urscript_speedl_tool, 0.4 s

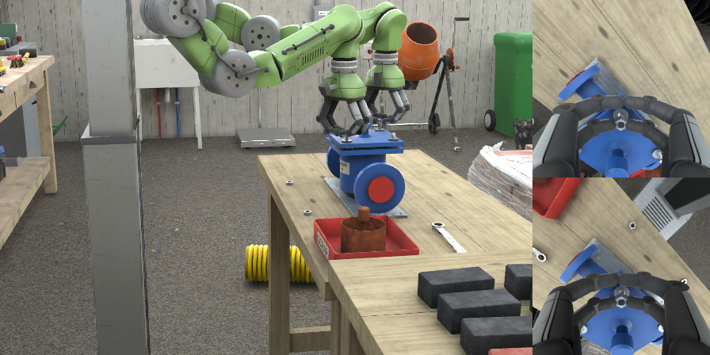R 175 345 1612, 0 100 0, -80 0 61, 0, tips 18 -9 128, 18 4 126, -18 14 130, -18 -14 130. L 292 345 1768, 0 100 0, 83 0 -56, 0, tips 18 10 128, 18 -5 126, -18 -14 130, -18 14 130. Base. Camera 1315, 0 26 96, 100 1 0

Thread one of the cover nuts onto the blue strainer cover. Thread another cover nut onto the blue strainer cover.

speedl(in_tool([0.001, -0.001, 0.008, 0.00, 0.00, 0.00]), a=5) # right
rq_move(255) # right
set_thumb([0.000, -0.001, -0.001]) # right
set_index([0.000, 0.000, 0.000]) # right
set_middle([0.000, 0.000, 0.000]) # right
set_ring([0.000, 0.000, 0.000]) # right
speedl(in_tool([-0.003, 0.000, 0.009, 0.00, 0.00, 0.00]), a=5) # left
rq_move(255) # left
set_thumb([0.000, 0.000, 0.000]) # left
set_index([0.000, 0.000, 0.000]) # left
set_middle([0.000, 0.000, 0.000]) # left
set_ring([0.000, 0.000, 0.000]) # left
set_base([0.000, 0.000, 0.000])
